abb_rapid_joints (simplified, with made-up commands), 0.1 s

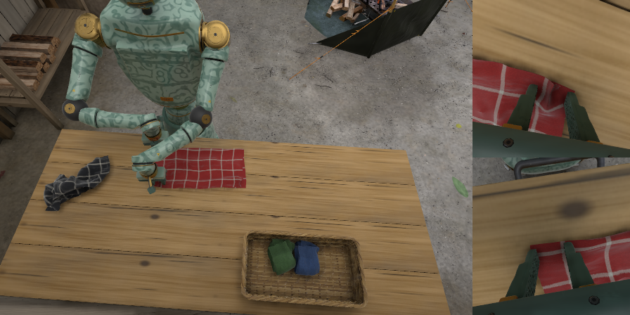R joints 66 17 -95 106 87 -102 118, 368 -19 794, 1 1 -100, -9 100 1, 34. L joints 57 -5 -53 56 74 -117 -91, 537 2 794, -5 3 -100, 8 -100 -3, 37. Torso joints 329. Base. Camera 988 364 1900, -48 -2 -88, -6 100 1
T_ROB_R: MoveAbsJ [66.1,17.4,-95.0,105.9,87.4,-101.9,117.7], v10, fine, tool0;
T_ROB_R: g_MoveTo 34.0;
T_ROB_L: MoveAbsJ [56.6,-5.3,-53.1,55.8,74.2,-117.2,-90.5], v10, fine, tool0;
T_ROB_L: g_MoveTo 36.9;
Set_torso [328.8];
Set_base [0.0,0.0,0.0];

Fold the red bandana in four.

T_ROB_R: MoveAbsJ [65.8,17.3,-95.0,105.4,86.9,-101.4,117.3], v30, fine, tool0;
T_ROB_R: g_MoveTo 30.0;
T_ROB_L: MoveAbsJ [56.5,-5.3,-53.3,55.9,73.8,-116.8,-90.6], v40, fine, tool0;
T_ROB_L: g_MoveTo 33.1;
Set_base [0.0,-0.2,0.0];
